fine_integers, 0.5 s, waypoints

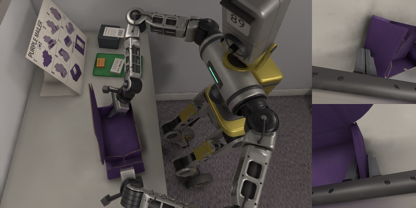R 493 -108 20, 53 -1 -85, -2 -100 0, 17. L 476 203 41, 0 -51 -86, -2 -86 50, 0. Base. Camera 495 419 892, -21 -50 -84, -96 27 8
49343,-10807,1977,30203,-322,8583,1738,47644,20316,4137,26121,-269,60,33,0,0,0

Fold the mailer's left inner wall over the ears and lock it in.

49620,-11080,290,30007,-360,8931,1738,47439,14555,6881,24641,197,1512,4373,-49,1,0
